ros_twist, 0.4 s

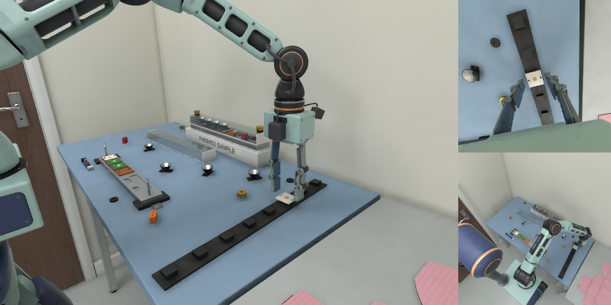R 567 -204 48, 0 0 -100, 5 -100 0, 54. Base. Camera 97 -579 355, 59 73 -34, 77 -64 -4

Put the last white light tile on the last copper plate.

twist: {linear: {x: 0.000, y: 0.002, z: -0.026}, angular: {x: 0.00, y: -0.01, z: -0.01}}
gripper: {position: 0.054}
cmd_vel: {linear: {x: 0.000, y: 0.000}, angular: {z: 0.000}}
